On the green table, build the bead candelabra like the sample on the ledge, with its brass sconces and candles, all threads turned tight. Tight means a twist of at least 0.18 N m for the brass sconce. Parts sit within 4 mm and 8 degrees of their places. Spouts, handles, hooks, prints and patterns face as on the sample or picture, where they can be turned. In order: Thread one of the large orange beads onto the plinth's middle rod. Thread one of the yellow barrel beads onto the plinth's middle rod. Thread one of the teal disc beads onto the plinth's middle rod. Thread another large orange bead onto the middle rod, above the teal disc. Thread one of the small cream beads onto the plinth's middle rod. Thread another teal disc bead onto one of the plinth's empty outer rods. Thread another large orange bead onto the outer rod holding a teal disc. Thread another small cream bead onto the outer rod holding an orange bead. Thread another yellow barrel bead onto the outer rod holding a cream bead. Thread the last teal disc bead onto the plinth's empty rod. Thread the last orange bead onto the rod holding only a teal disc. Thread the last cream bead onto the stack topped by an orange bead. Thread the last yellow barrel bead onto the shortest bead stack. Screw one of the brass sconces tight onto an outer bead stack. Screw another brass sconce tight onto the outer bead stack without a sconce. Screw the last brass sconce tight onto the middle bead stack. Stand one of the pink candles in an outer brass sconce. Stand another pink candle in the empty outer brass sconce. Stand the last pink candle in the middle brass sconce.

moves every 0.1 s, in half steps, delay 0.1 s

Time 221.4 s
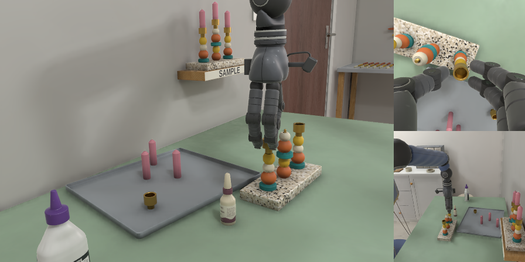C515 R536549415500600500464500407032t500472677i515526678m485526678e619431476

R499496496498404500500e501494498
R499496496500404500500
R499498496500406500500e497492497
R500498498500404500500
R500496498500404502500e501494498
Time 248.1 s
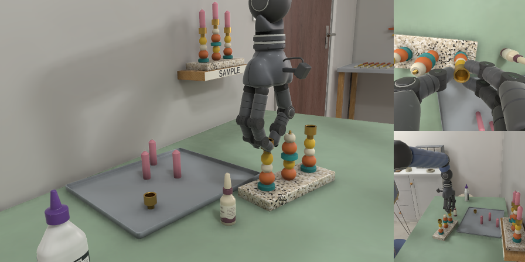C515 R536551415500600500412500452012t500482675i515515676m485517677e618433476

R503512497500542498500
hold
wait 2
R502506500t500516494i500491497m500487496
R502502500t500502500i500499500m500498500
R504500499t500499500i500501500m500501500
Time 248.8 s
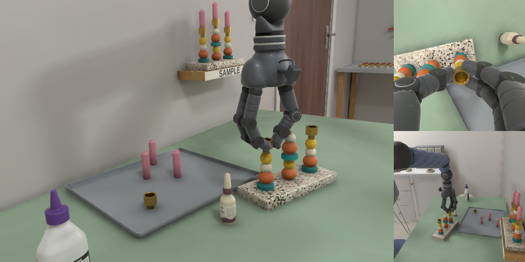C515 R536552415500600500405500468012t500482676i515513675m485519677e618433476

R504498499t500498499i500503500m500502500
Rt500497499i500504500m500503500
Rt500493500i500509501m500506500
Rt500493500i500512502m500507500
Rt500495501i500513502m500506500
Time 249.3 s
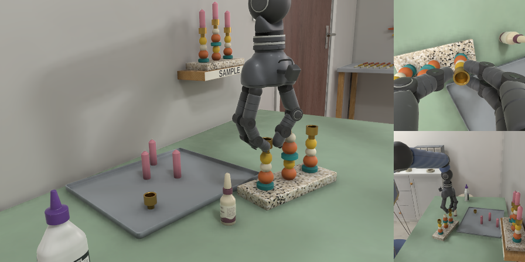C515 R536552415500600500405500469021t500477676i515517676m485523678e618433476

R501494498i500507501m500502500
R499476496t500499500i500502501
R493456496500494502500t500499500
R465450492500474502500e484470483
R437458489500454500500
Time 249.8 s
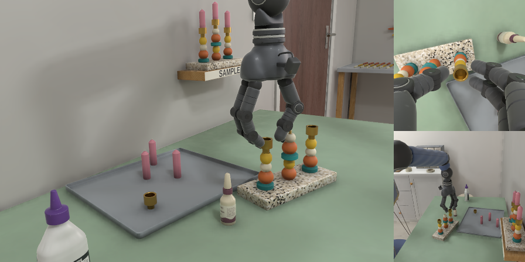C515 R535546415499600500406499465034t500472676i515527678m485528678e618429475

R416482486502442500500
R410506487500436500500e421492466
R408524488500432500500e419498464
R410532487500432502500e417506463
R412538485500434502500e419512464
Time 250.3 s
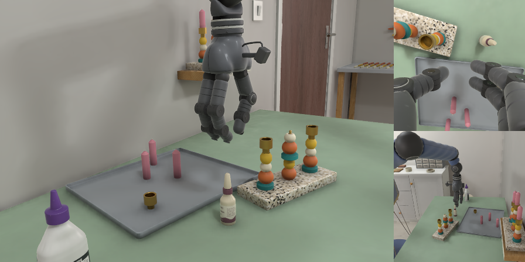C515 R514545412501600500436500423034t500471676i515527678m485528678e601425467

R409542483500434502500e419516462
R410548485500434502500e420520460
R410552485499434502500e422522458
R414554486499436502500
R423556488501442504500
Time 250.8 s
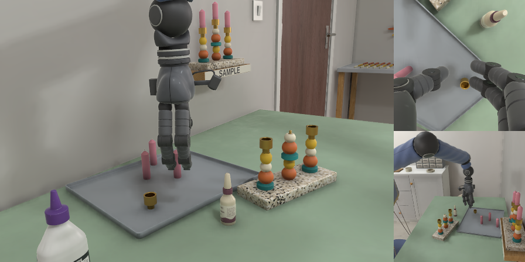C515 R489557408501600500493500400034t500471676i515527678m485528678e578429455

R440550490501456504500e447544476
R461540493501472504500e466556496
R483522498501486504500e487540505
R498504499500496502500
hold
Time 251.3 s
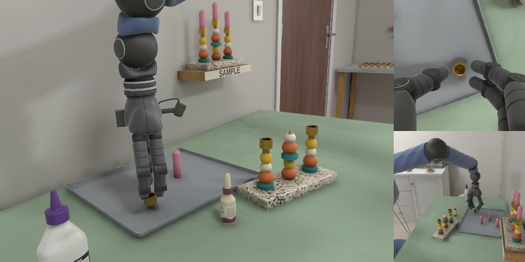C515 R475569407500600500528500404034t500471676i515527678m485528678e565438449

R501496498
hold
hold
R502500500
hold
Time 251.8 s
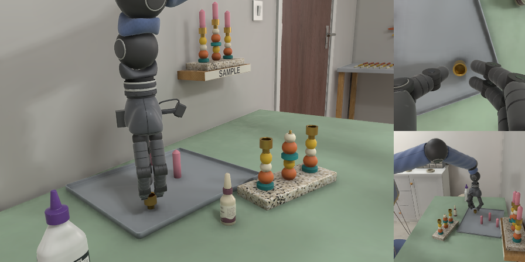C515 R475569406500600500528500404034t500471676i515527678m485528678e565438449

hold
hold
R500508500
R500520500
R500526498
R500522498
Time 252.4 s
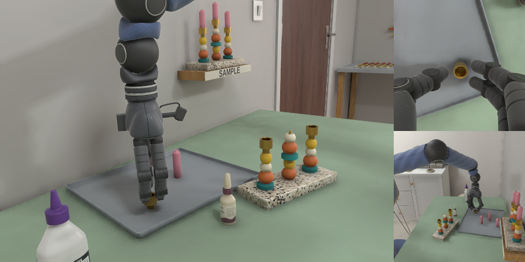C515 R475572407500600500528500404034t500471676i515527678m485528678e565440449

R501514498
R501508498
hold
hold
hold
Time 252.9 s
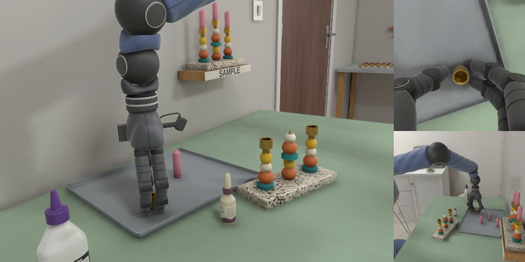C515 R475576407500600500528500404034t500471676i515527678m485528678e564443449

hold
hold
R501496496
hold
R500496498
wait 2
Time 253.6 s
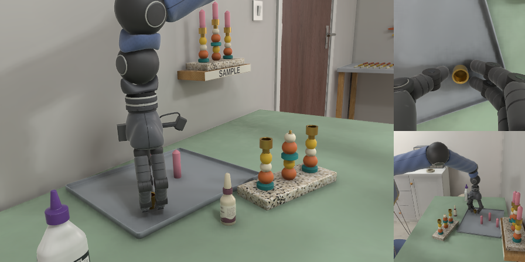C515 R475576407500600500528500404034t500471676i515527678m485528678e564443449

R501496498t500504500i500496500m500497500
Ri500495500m500496500
Rt500504500
Rt500504500i500495500m500496500
Rt500504500i500495500m500496500
Rt500504500i500495500m500496500
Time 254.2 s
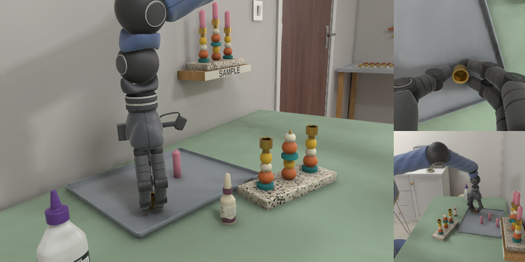C515 R475576407500600500528500404022t500477676i515521678m485523678e564442449

Rt500504500i500495500m500496500
Rt500499500i500499500m500496500
Rt500499500m500496500
Rt500501500i500499500m500501500
Rt500506498i500496498m500499499
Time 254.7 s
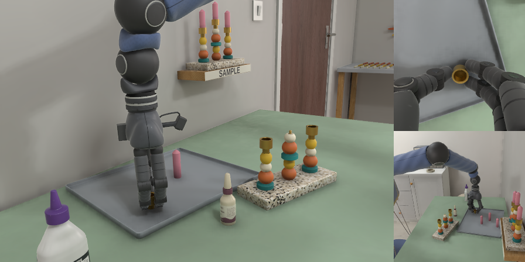C515 R475576407500600500528500404019t500477677i515519678m485519678e564442449

Rt500510497i500493498m500497499
Rt500507498i500494498
R501490498t500507498i500494498m500495499
R501478498500498500500i500493498m500494498
R510458500500490500500
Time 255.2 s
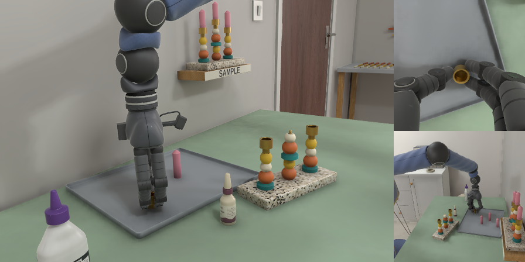C515 R475574407500600500529500404016t500480676i515518678m485519678e564441449

R521440503500480500500t500508497i500492497e524458504
R541434508500460500500t500509497m500494498
R557440513500442500500t500510496i500491497m500493498
R565452513500434500500t500511496i500490497m500492497e555474532
R565456513500432498500e557490537
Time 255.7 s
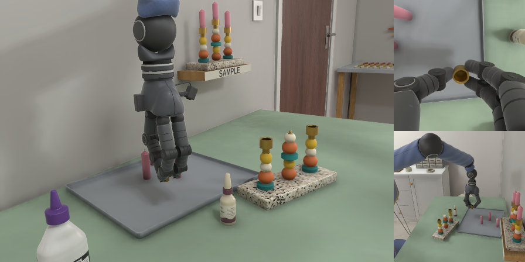C515 R485560409499600500559501420015t500480676i515517678m485518678e573431452

R563460513500432498500e555486532
R563462513500432498500e555474523
R565464513500432498500e556468519
R565464513500434500500e558470519
R563466513500432500500e561492528
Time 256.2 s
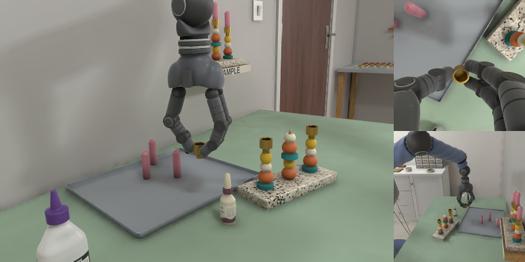C515 R502551413499600500596501471015t500480676i515517678m485518677e590424460

R563468513500432498500e561512537
R565470515500432498500e559506531
R565470513500432498500e561488522
R563470511500434498500e560484516
R564472511500432498500e562488516
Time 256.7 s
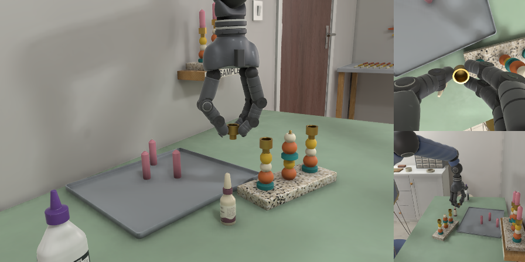C515 R521543418500600500592501540015t500480676i515517678m485518677e611420468

R563472513500432500500e564490515
R564474515500434500500e566492517
R563476513500434498500e564496515
R564476511500432498500e565500515
R563480511500434500500e565504515
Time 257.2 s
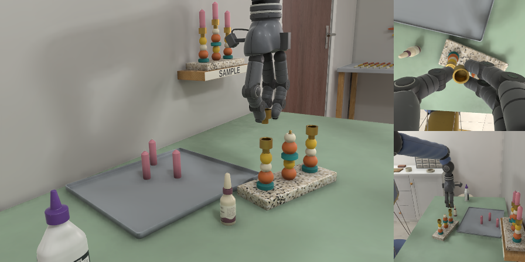C515 R539536422500600499550501587015t500480676i515517678m485518677e630418472

R559482512500438500500e564508515
R550490510500448498500e548510513
R536500505501462498500e531510509
R517502502501480498500
hold
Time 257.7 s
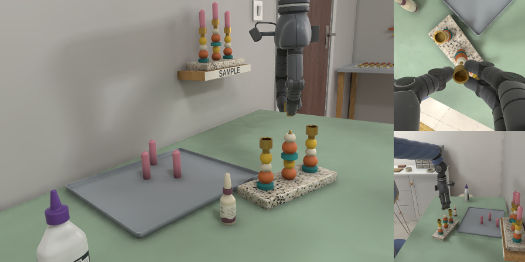C515 R550535425500600500511500599015t500480676i515517678m485518677e641419475

hold
hold
R503514497
R504532499
R502536500
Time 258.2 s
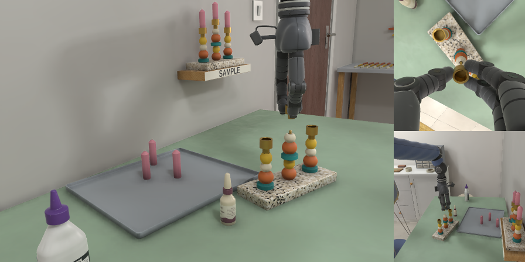C515 R550538425501600500511500599015t500480676i515517678m485518677e640420475

R500530498
R501520498500500502500
R501512498
hold
Re502500501
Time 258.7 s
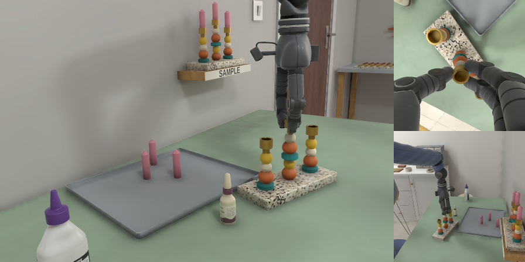C515 R550544425500600500511500599015t500480676i515517678m485518677e638424477

hold
hold
R501498498500516500500
R500496498500536500500
R500496498500562500500e503508503
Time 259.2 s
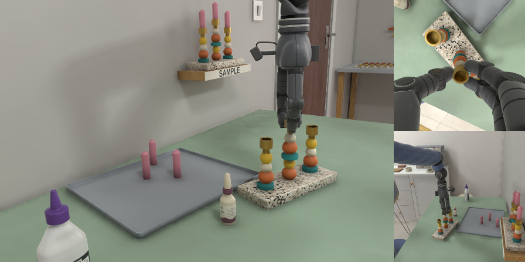C515 R550544425500600500523500597015t500480676i515517678m485518677e638424477

R500496498500584500500
R500496498500594500500e503510503
R500496498500596500500
R500496498502596500500e501510504
R500496498502596500500
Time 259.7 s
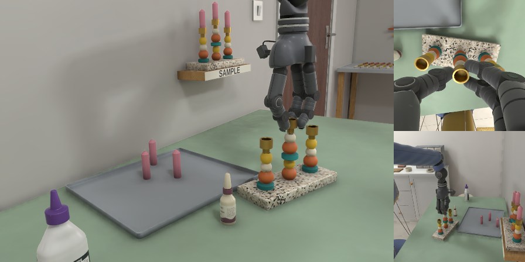C515 R550544425500600500584500554015t500480676i515517678m485518677e639425477

R501496498500596500500e503510503
R502496500500596500500
R502496500500598500500e503510503
R502496500500598500500
R502496500502596500500e503510505
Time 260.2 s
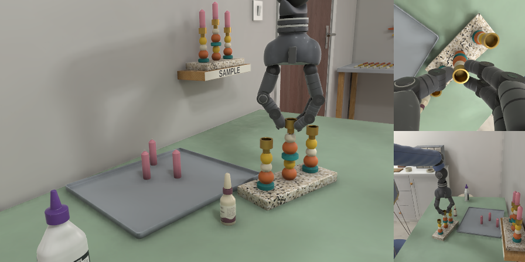C515 R550544426500600500591500459015t500480676i515517678m485518677e639427478

R501496498502596500500
R501496498500596500500e502508501
R501496498500596500500i500490496m500494498
R501496498500598500500
R501496498500598500500e503512503
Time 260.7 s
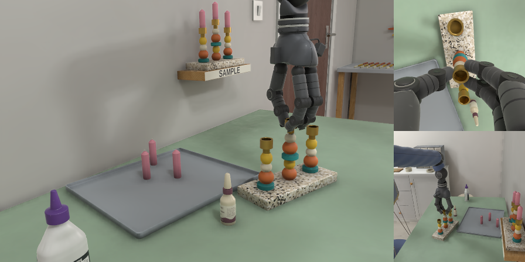C515 R550544426500600500532500405015t500480676i515517678m485518677e639428479

R501496498502596500500
R501496498502596500500e503508503
R503496497500596500500
R503496497500596500500e505508503
R501496498500596500500
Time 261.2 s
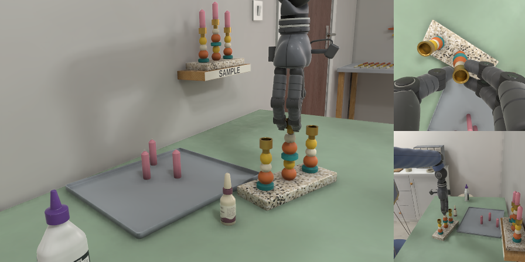C515 R550544426500600500445500416015t500480676i515517678m485518677e640430480

R501496496502598500500e501508504
R501496498500596498500
R501496496500596498500e503508503
R501496496502598500500
R501496496502596500500e503506503
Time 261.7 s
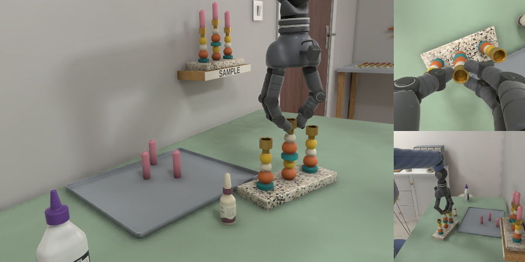C515 R551544425500600500400500492015t500480676i515517678m485518677e639432480

R501494498500582500500
R501490498500558500500
R501490498500532500500
hold
hold
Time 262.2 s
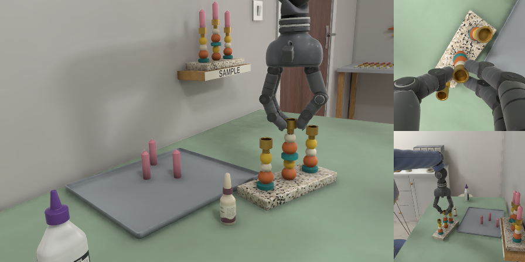C515 R551544425500600499411500546015t500480676i515517678m485518677e640433481

hold
R501492498502498500500t500505498i500495498m500497499
R501492498502494500500t500499500i500501500m500501500
R500488498500482500500t500498500i500502500m500502500e506496499
R500486498500468500500t500497500i500503500m500503500e508494500
R502490500500442500500t500497500i500503500m500504500e506498500
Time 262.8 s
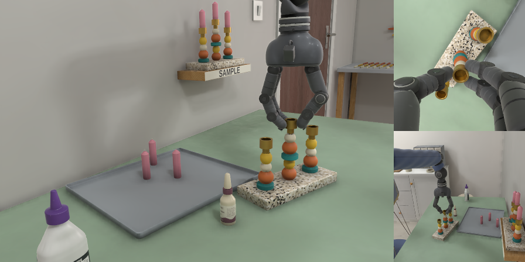C515 R551543425500600500407500537019t500478677i515519678m485520678e639431480

R502496500500416500500t500494500i500507500m500506500e504500501
R500500500498406500500t500496500
R500498500498404500500t500497500e504502501
R500498500500404500500
R500496498500404502500e501498498
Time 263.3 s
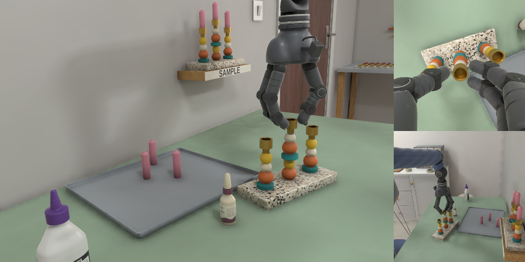C515 R550542426500600500409500459031t500473677i515526678m485525678e640430480

R500498498500404500500
R500496498500404500500e502498500
R500496498500404500500
R500496498500404500500e502496500
R500498498498402500500
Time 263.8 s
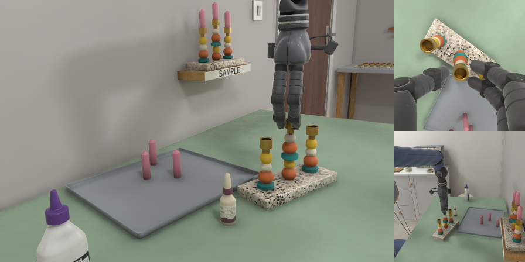C515 R550543426500600500476500403031t500472677i515526678m485526678e639429479

R499498496498404500500e504496499
R499498496500404500500
R499496496500402502500e501496498
R499496496500404502500
R501496498500404500500e504498501
